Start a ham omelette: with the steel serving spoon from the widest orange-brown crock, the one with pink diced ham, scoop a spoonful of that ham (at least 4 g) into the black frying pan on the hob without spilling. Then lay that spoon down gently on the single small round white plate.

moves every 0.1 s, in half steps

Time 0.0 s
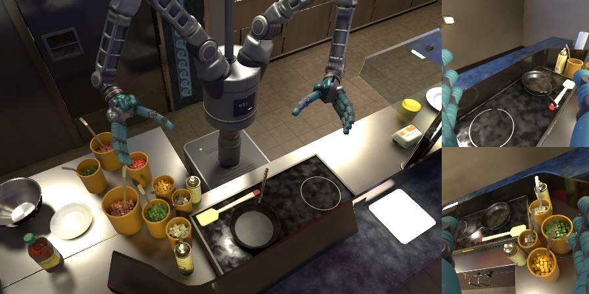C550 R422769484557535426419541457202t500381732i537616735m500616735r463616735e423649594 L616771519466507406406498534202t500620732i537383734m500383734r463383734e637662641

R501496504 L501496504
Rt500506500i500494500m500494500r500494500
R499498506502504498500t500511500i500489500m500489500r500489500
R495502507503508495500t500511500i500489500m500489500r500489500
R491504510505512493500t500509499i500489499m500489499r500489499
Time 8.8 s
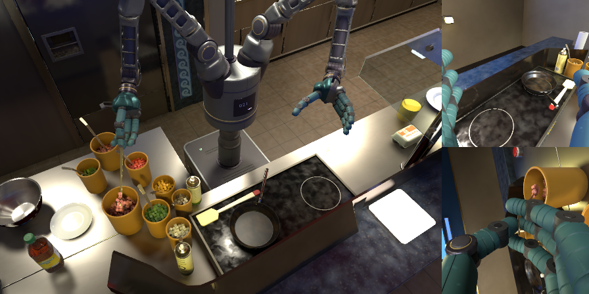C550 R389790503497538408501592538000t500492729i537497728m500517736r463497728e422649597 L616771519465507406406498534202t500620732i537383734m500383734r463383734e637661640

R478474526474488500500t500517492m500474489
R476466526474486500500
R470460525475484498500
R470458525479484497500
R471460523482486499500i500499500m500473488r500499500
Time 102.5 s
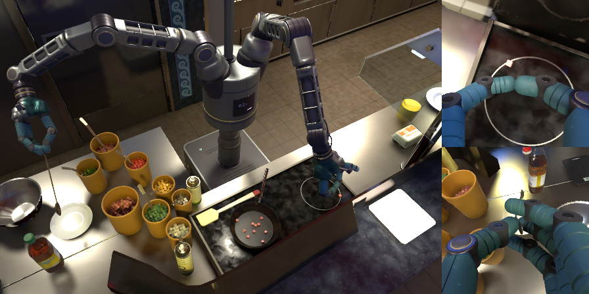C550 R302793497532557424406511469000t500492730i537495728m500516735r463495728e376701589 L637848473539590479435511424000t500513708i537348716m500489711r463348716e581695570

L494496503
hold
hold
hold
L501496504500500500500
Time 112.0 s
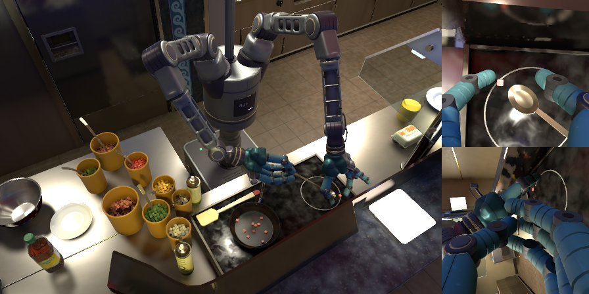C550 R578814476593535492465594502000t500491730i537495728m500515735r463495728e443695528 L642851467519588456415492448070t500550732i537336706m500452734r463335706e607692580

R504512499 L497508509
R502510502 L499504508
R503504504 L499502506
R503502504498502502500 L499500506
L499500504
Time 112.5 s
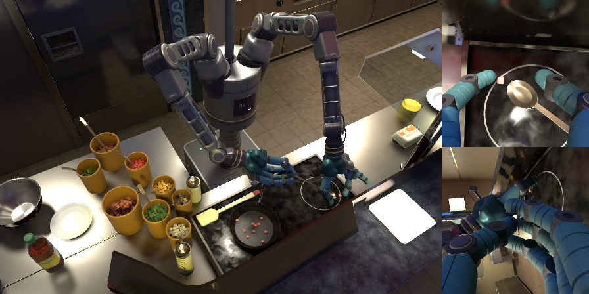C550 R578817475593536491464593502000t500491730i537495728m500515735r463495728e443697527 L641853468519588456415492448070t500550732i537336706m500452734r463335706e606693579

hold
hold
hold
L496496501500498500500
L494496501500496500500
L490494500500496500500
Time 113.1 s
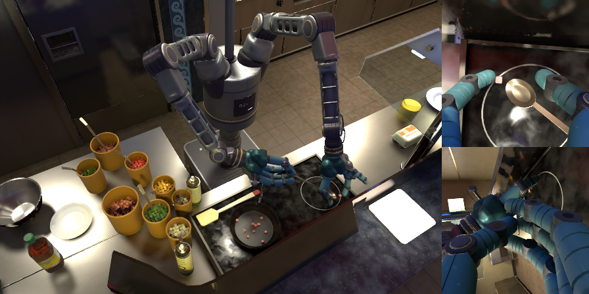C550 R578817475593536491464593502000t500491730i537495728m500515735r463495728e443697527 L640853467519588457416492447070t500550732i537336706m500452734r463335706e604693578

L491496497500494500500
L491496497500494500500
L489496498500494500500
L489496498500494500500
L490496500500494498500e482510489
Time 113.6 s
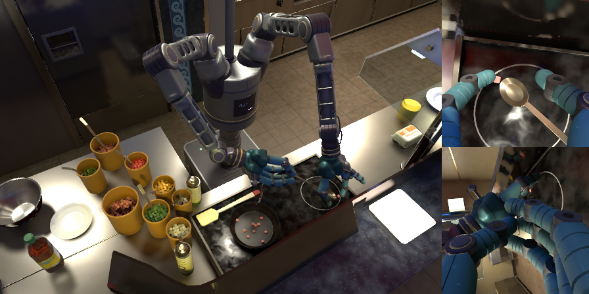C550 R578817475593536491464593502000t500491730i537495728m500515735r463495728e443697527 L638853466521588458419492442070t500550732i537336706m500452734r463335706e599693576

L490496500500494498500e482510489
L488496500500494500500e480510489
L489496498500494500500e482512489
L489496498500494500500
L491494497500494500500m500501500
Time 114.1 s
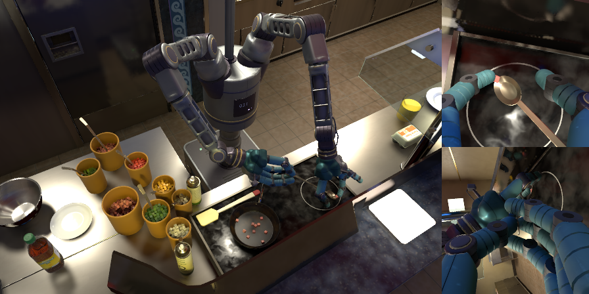C550 R578817475593536491464593502000t500491730i537495728m500515735r463495728e443697527 L635852465524588459422492438071t500550732i537336706m500452734r463335706e594693574

L492494499500494500500
L492496499
L494496499498498500500
L496496501498498500500
hold
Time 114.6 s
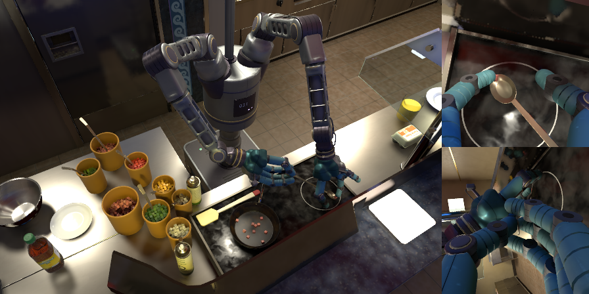C550 R578817475593536491464593502000t500491730i537495728m500515735r463495728e443697527 L633852464525588460424492436070t500550732i537336706m500452734r463335706e590693573

hold
hold
L503498504500500500500
hold
hold
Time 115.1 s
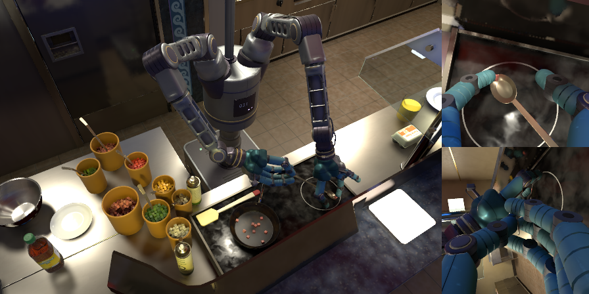C550 R578817475593536491464593502000t500491730i537495728m500515735r463495728e443697527 L633852464525588460424493436070t500550732i537336706m500452734r463335706e590693573

hold
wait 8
Lm500501501
hold
hold
Lm500501500
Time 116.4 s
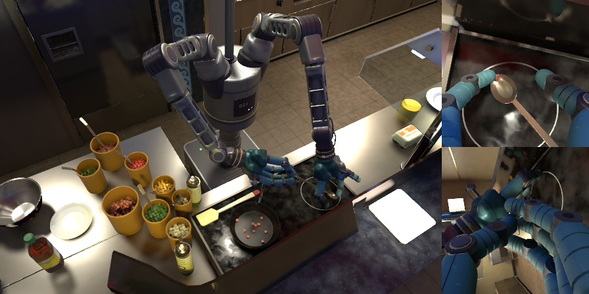C550 R578817475593536491464593502000t500491730i537495728m500515735r463495728e443697527 L634852464525588460424493436070t500550732i537336706m500452735r463335706e590693573

hold
hold
hold
hold
Lm500500499
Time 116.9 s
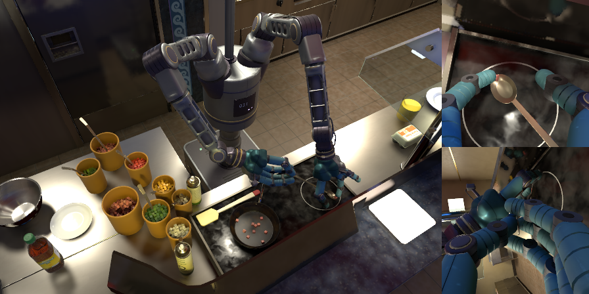C550 R578817475593536491464593502000t500491730i537495728m500515735r463495728e443697527 L634852464525588460424493436069t500550732i537336706m500453735r463335706e590693573

hold
hold
hold
hold
hold
hold
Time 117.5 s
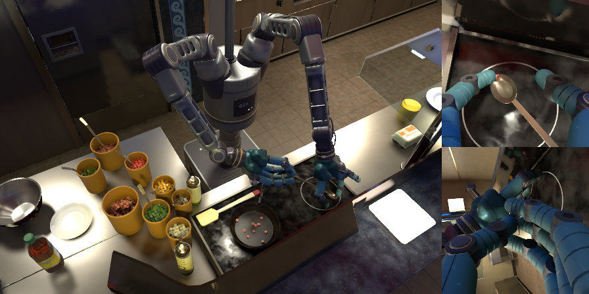C550 R578817475593536491464593502000t500491730i537495728m500515735r463495728e443697527 L634852464525588460424493436070t500550732i537336706m500452734r463335706e590693573

Lm500500501
hold
Lm500500501
hold
hold
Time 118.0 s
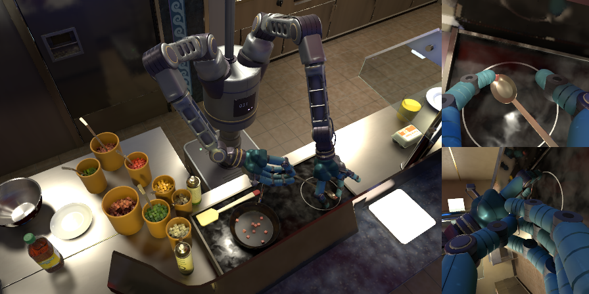C550 R578817475593536491464593502000t500491730i537495728m500515735r463495728e443697527 L634852464525588460424493436070t500550732i537336706m500452735r463335706e590693573

hold
hold
hold
Lm500500499
hold
hold
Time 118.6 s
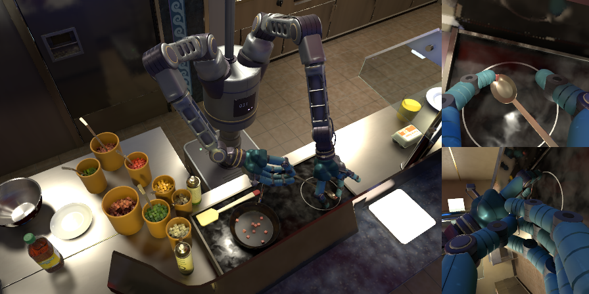C550 R578817475593536491464593502000t500491730i537495728m500515735r463495728e443697527 L634852464525588460424493436070t500550732i537336706m500452734r463335706e590693573

hold
hold
hold
L505494503m500501501
L509492505
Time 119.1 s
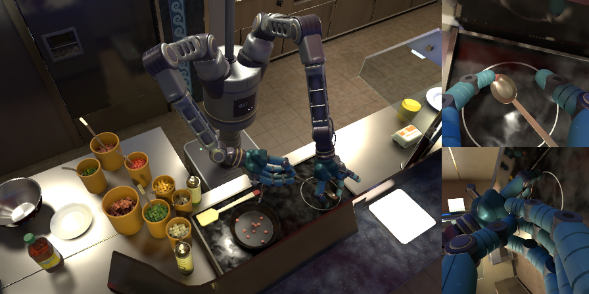C550 R578817475593536491464593502000t500491730i537495728m500515735r463495728e443697527 L634852464525588460424493436070t500550732i537336706m500452734r463335706e590693573

L513492506
L515496506
L513498506
L511498504
hold
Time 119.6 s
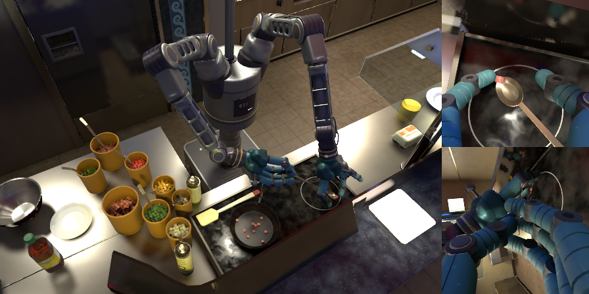C550 R578817475593536491464593502000t500491730i537495728m500515735r463495728e443697527 L637852465525588460424492436069t500550732i537336706m500453735r463335706e593693574

hold
hold
hold
L503500506
L503504506
L501504504
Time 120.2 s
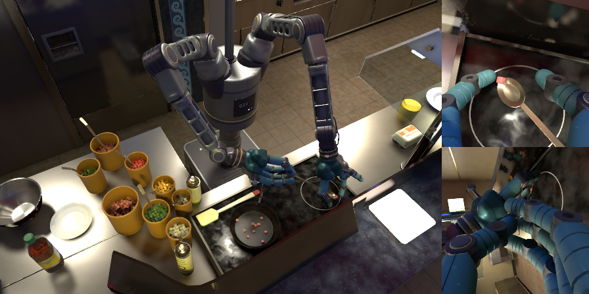C550 R578817475593536491464593502000t500491730i537495728m500515735r463495728e443697527 L637852465525588460424492436069t500550732i537336706m500453735r463335706e593694574

L498500500
L496496501
L494494501
L492492501
L492492499
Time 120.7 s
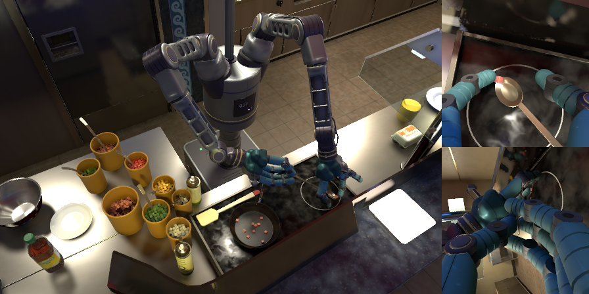C550 R578817475593536491464593502000t500491730i537495728m500515735r463495728e443697527 L636852465525588460424492436069t500550732i537336706m500453735r463335706e592694574

hold
L496498501
L496500501m500499500
L494500501
L494500503
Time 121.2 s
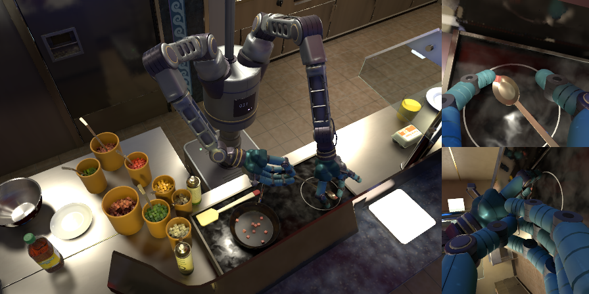C550 R578817475593536491464593502000t500491730i537495728m500515735r463495728e443697527 L635852464525588460424492436070t500550732i537336706m500452735r463335706e591694573

L494498503m500500499
L494498501
L494498501
L496498503m500502500
hold
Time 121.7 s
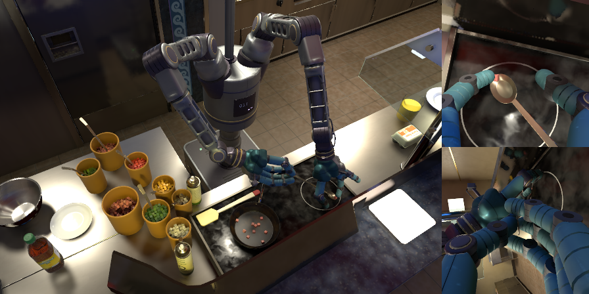C550 R578817475593536491464593502000t500491730i537495728m500515735r463495728e443697527 L633852464525588460424493436072t500550732i537336706m500451734r463335706e589694573

hold
hold
Lm500503500
L498498502
hold
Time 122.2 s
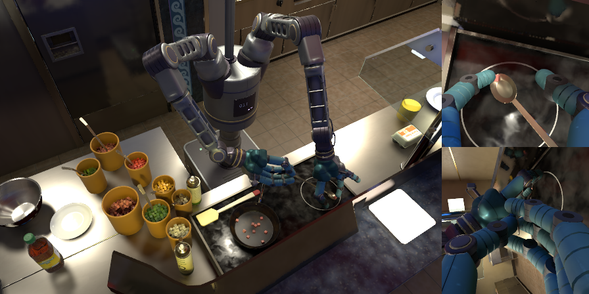C550 R578817475593536491464593502000t500491730i537495728m500515735r463495728e443697527 L633852464525588460424493436070t500550732i537336706m500452734r463335706e589694573

hold
hold
Lm500502501
hold
hold
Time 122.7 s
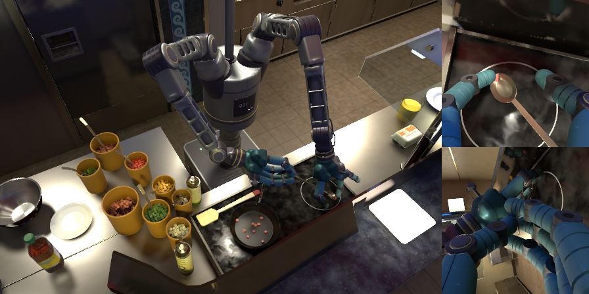C550 R578817475593536491464593502000t500491730i537495728m500515735r463495728e443697527 L633852464525588460424493436070t500550732i537336706m500452735r463335706e589694573

hold
hold
hold
hold
Lm500501499
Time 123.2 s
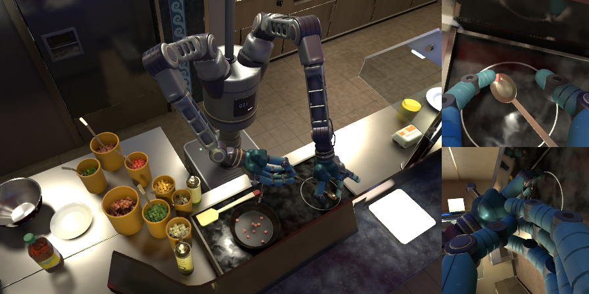C550 R578817475593536491464593502000t500491730i537495728m500515735r463495728e443697527 L633852464526588460424493436070t500550732i537336706m500452735r463335706e589694573

hold
hold
hold
hold
hold
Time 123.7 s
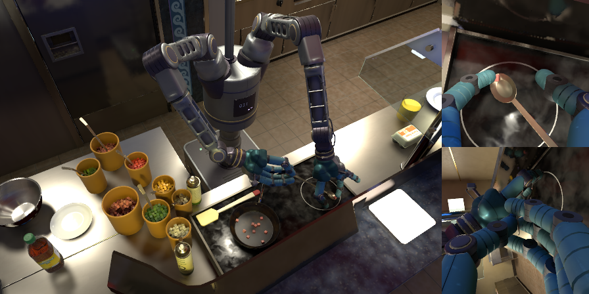C550 R578817475593536491464593502000t500491730i537495728m500515735r463495728e443697527 L633852464525588460424493436070t500550732i537336706m500452734r463335706e589694573

hold
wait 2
Lm500501501
hold
hold
Lm500501500
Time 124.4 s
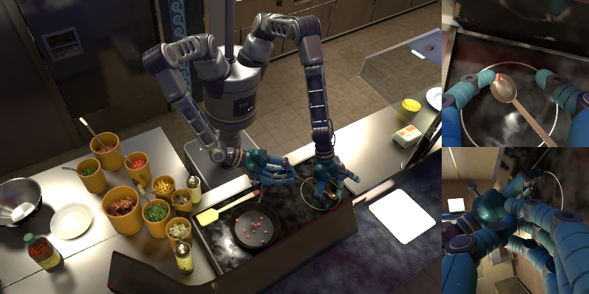C550 R578817475593536491464593502000t500491730i537495728m500515735r463495728e443697527 L633852464525588460424493436070t500550732i537336706m500452735r463335706e589694573

hold
hold
hold
hold
hold
hold
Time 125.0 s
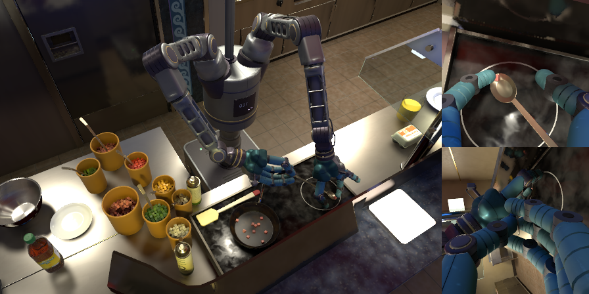C550 R578817475593536491464593502000t500491730i537495728m500515735r463495728e443697527 L633852464525588460424493436070t500550732i537336706m500452735r463335706e589694573

hold
hold
Lm500502499
hold
hold
Lm500501500
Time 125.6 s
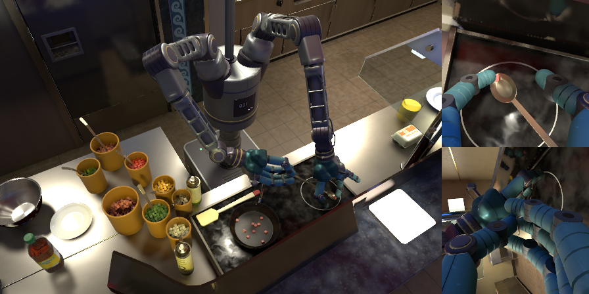C550 R578817475593536491464593502000t500491730i537495728m500515735r463495728e443697527 L633852464525588460424493436069t500550732i537336706m500453734r463335706e589694573

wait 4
L503494504m500500501
R501498504502500498500 L507490505
L513486506
L520484509
R501498504 L529482513
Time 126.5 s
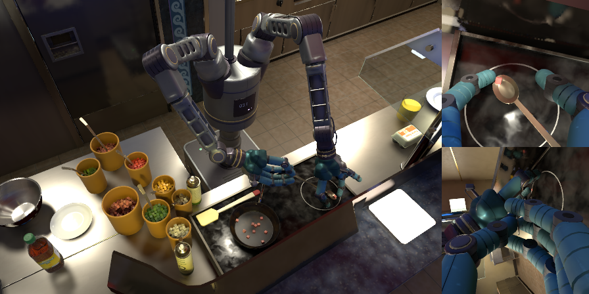C550 R578817475593535491465594502000t500491730i537495728m500515735r463495728e443697527 L635851465525588460424493436070t500550732i537336706m500452735r463335706e591693574

R497502505500500498500 L535480516
R492508503499500494500 L538478520
R490512502499500492500 L538474520
R487518504500500488500 L536472518
R485520505500500486500 L529472517
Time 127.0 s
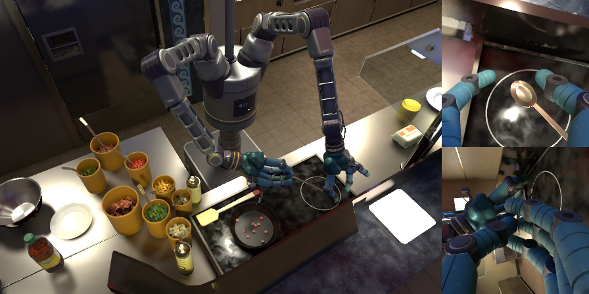C550 R576820476595531491469595502000t500491730i537495728m500515735r463495728e440703525 L644845469525588460424492436070t500550732i537336706m500453735r463335706e598688579

R483524505499500484500 L525476514
R482522503499500482500 L520482513
R483518505499500480500 L513488508
R482510503499500480500t500516494m500468484 L507490505
R483500505497500484500
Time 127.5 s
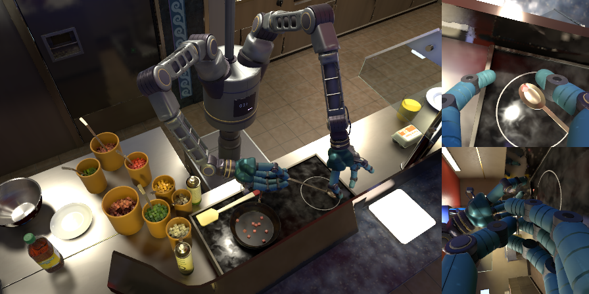C550 R571825476598516492484599502000t500491730i537495728m500515735r463495728e434719521 L649842471525588460424492436070t500550732i537336706m500453735r463335706e602686582

R485490505498500486500
R488486504498500490500
R495488505 L503496504
R499492504499500496500
hold
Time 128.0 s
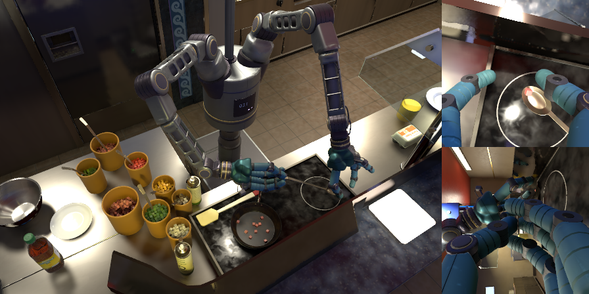C550 R569823476599509492491600501000t500491731i537495728m500515735r463495728e431722522 L649841471525588460424492436070t500550732i537336706m500453735r463335706e602686582

hold
hold
hold
hold
hold
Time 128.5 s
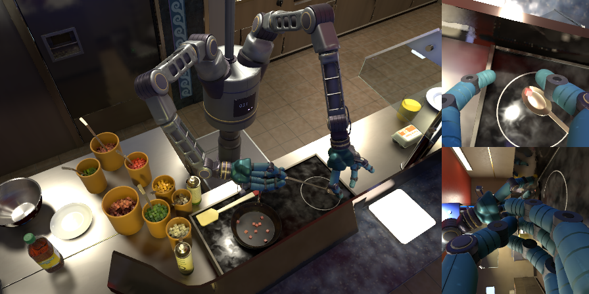C550 R569823476599509492491600501000t500491731i537495728m500515735r463495728e431723522 L649842471525588460424492436070t500550732i537336706m500453735r463335706e602686582

hold
hold
hold
hold
hold
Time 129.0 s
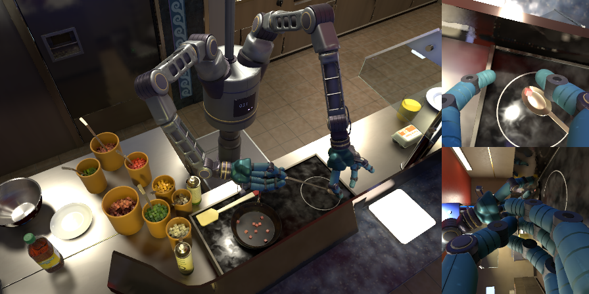C550 R569823476599509492491600501000t500491731i537495728m500515735r463495728e431723522 L649842471525588460424492436070t500550732i537336706m500453735r463335706e602686582

hold
hold
hold
hold
hold
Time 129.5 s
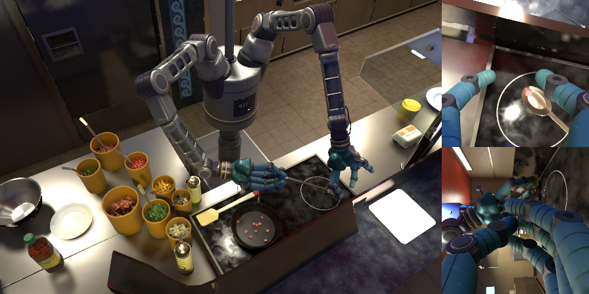C550 R569823476599509492491600501000t500491731i537495728m500515735r463495728e431723522 L649842471525588460424492436070t500550732i537336706m500453735r463335706e602686582

hold
hold
hold
R503494504500502498500 L503494508e514506500
R505492503500502500500 L508490513
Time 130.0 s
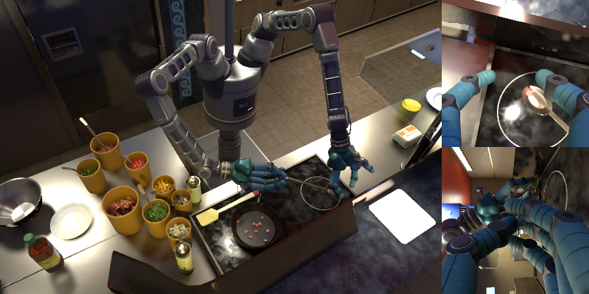C550 R569823476599509491491600501000t500491731i537495728m500515735r463495728e431723522 L649841471525588460424493435070t500550732i537336706m500453735r463335706e603686582

R505488503 L517484519
R505484503500502502500 L525480528
R505480503499502504500 L533472537
R505472503499502504500 L536464545
R500464502499500506500 L536460555
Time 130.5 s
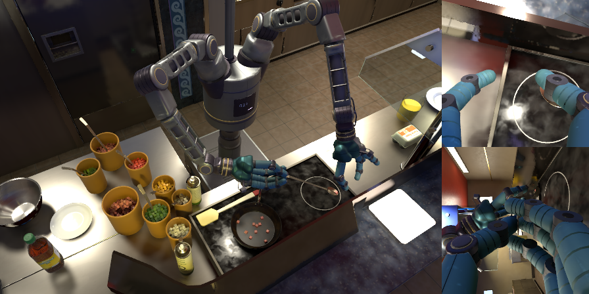C550 R570819476599513490488599501000t500491731i537495728m500515735r463495728e431717523 L657835480525588459424492436070t500550732i537336706m500453735r463335706e607680588

R496456501501500506500 L535456561
R486448500501502508500 L529454566
R476444502499502506500 L523454567
R459442499499504504500 L518452568
R447444499501506504500 L512450571
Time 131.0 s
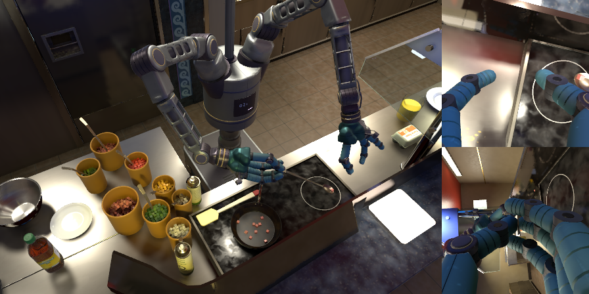C550 R563807475597519487481598502000t500491731i537495728m500515735r463495728e430701530 L663824496525588459424492436070t500550732i537336706m500453735r463335706e611667602

R435446497500508502500 L506450574e515458562
R427448498500510502500 L500450575
R416454498500512500500 L496452574
R410456495500512500500 L491454566
R406462494500512498500 L489462557
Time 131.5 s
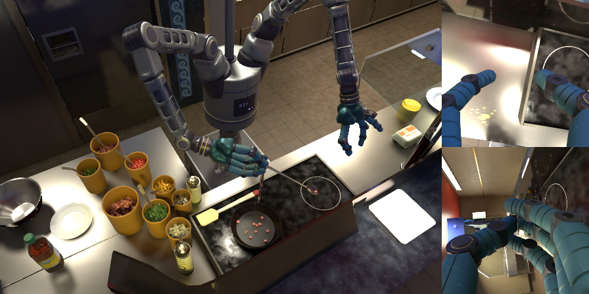C550 R542795473595522477478597505000t500491731i537495728m500515735r463495728e424684544 L662812514525587459424492436070t500550732i537336706m500453735r463335706e610655619

R406464494500512498500 L489470544
R408468493500514498500 L493480532
R408472493500516500500 L495486521
R408482495500516500500e476480539 L500492510
R406492496500516500500e473488535
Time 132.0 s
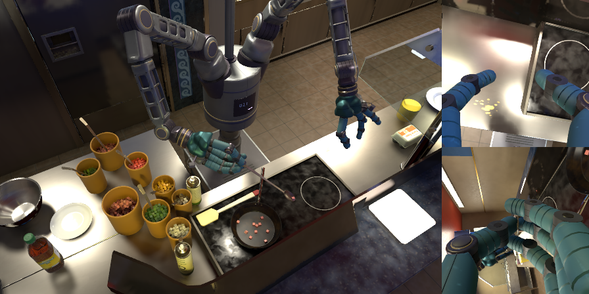C550 R517789471590524464478597509000t500491731i537495728m500515735r463495728e419674557 L661808520525588460424492436070t500550732i537336706m500453735r463335706e609650626

R406500498502518500500
R410506497502520500500
R420514495503520504500
R432520491503518506500
R447524489506516509500
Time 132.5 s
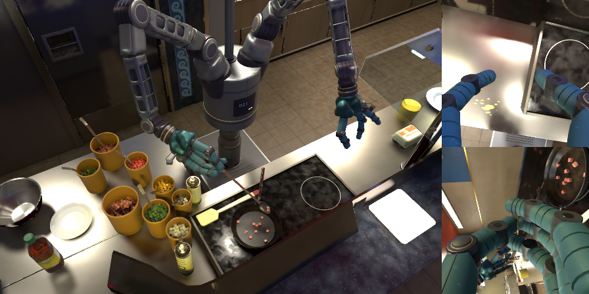C550 R497793468583527451477596515000t500491731i537495728m500516735r463495728e415671565 L660808520525588460424493435070t500550732i537336706m500453735r463335706e609651626

R463524488506514511500
R480524489506512511500
R490522491506508511500
R499516494506506509500
R501508496505504505500
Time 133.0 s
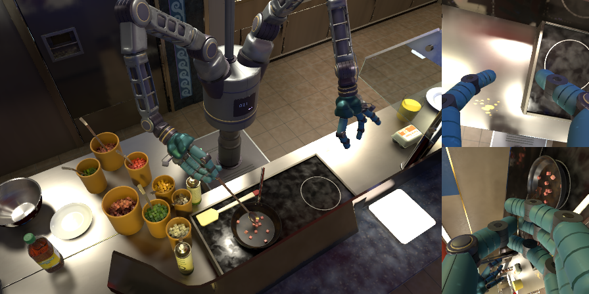C550 R491800465575538446470593523000t500491731i537495728m500515735r463495728e416669565 L661808520525588460424492435070t500550732i537336706m500453735r463335706e609651626

hold
hold
hold
L501496504
hold
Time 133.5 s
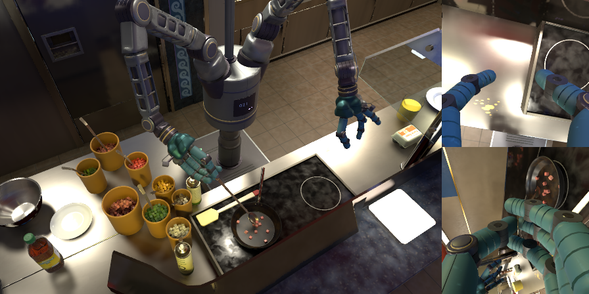C550 R491801465575539446470592524000t500491731i537495728m500515735r463495728e417669565 L661808520525588460424493435070t500550732i537336706m500453735r463335706e609650626

hold
hold
hold
hold
hold
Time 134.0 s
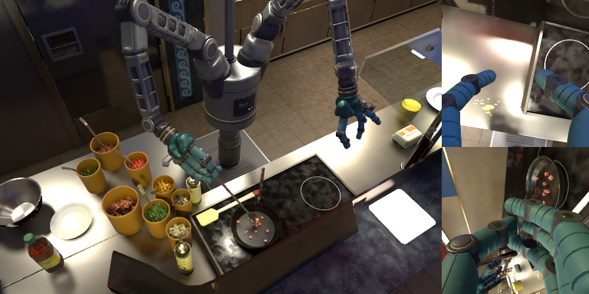C550 R491801464575539446470592524000t500491731i537495728m500515735r463495728e417669565 L661808520525588460424492435070t500550732i537336706m500453735r463335706e609650626

hold
hold
hold
hold
hold
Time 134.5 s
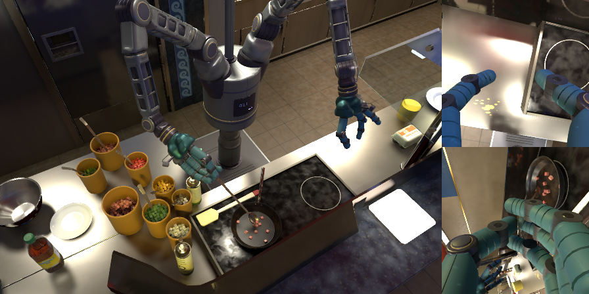C550 R491801464575539446470592524000t500491731i537495728m500515735r463495728e417669565 L661808520525588460424492435070t500550732i537336706m500453735r463335706e609650626

hold
hold
hold
hold
hold
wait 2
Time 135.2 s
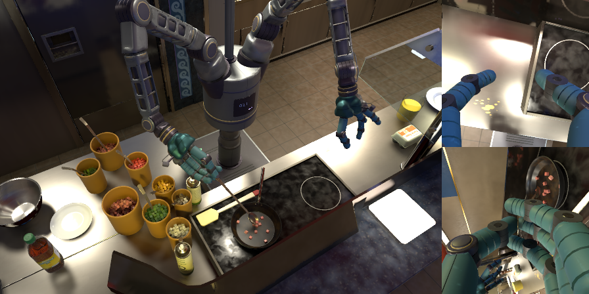C550 R491801464575539446470592524000t500491731i537495728m500515735r463495728e417669565 L661808520525588460424492435070t500550732i537336706m500453735r463335706e609650626

hold
hold
R502494500497498505500
R503490495493494509500
R505488495488488512500
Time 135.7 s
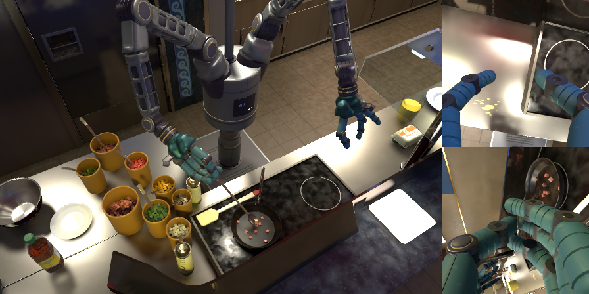C550 R492800464574540447465592520000t500491731i537495728m500515735r463495728e418668565 L661808520525588460424492435070t500550732i537336706m500453735r463335706e609650626

R505490495486484514500
R505492495483480517500
R505490491479476520500
R505490491479474522500
R507488491479476522500
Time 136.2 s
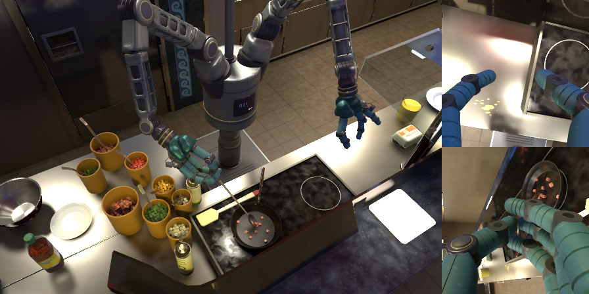C550 R493799461577545455448585496000t500491731i537495728m500515735r463495728e420667564 L660808520525588460424493435070t500550732i537336706m500453735r463335706e609650626

R509488492479476522500
R507488493479476522500
R507488493479474522500
R505490493479474522500
R505490495479476522500
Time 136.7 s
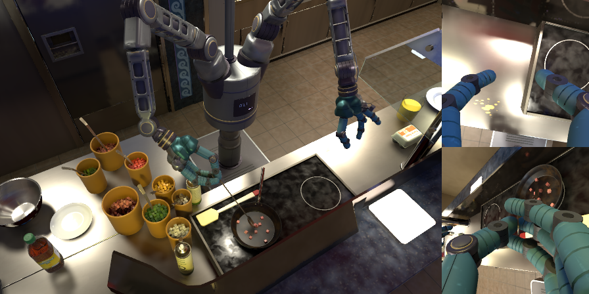C550 R494798459577552463438572470000t500491731i537495728m500515735r463495728e423666563 L661808520525588460424492435070t500550732i537336706m500453735r463335706e609650626

R506490497479478522500
R506490499479478522500
R506490499477476520500
R504490499477476520500
R506492499477476522500
